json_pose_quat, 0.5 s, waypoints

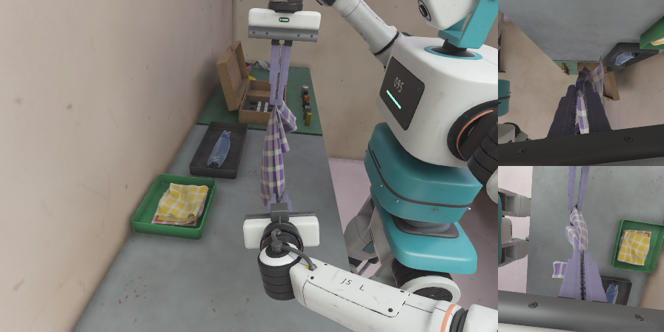R 406 45 392, -1 9 -100, 100 0 -1, 3. L 375 142 191, 0 -94 -34, 98 6 -17, 15. Base. Camera 408 623 624, 7 -81 -58, -99 -12 4
{"right": {"position": [0.406, 0.045, 0.392], "rotation": [0.033, -0.706, -0.707, -0.029], "gripper": 0.003}, "left": {"position": [0.375, 0.142, 0.191], "rotation": [0.370, 0.524, 0.629, -0.440], "gripper": 0.015}, "base": [0.000, 0.000, 0.000]}

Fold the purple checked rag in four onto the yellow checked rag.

{"right": {"position": [0.406, 0.045, 0.393], "gripper": 0.006}, "left": {"rotation": [0.370, 0.525, 0.629, -0.439]}, "base": [0.000, 0.000, 0.001]}
